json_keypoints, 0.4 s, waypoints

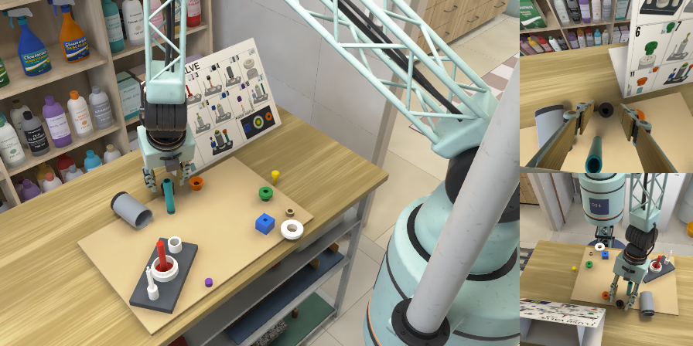R 725 208 64, 35 -13 -93, -34 -94 0, 62. Camera -122 676 946, 53 -52 -67, -68 -74 3
{"arm": {"points": [682.5, 224.1, 175.3, 739.2, 246.3, 64.1, 711.1, 169.6, 64.4]}}

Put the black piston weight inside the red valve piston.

{"arm": {"points": [683.5, 223.5, 171.3, 740.4, 246.0, 60.3, 712.4, 169.3, 60.5]}}
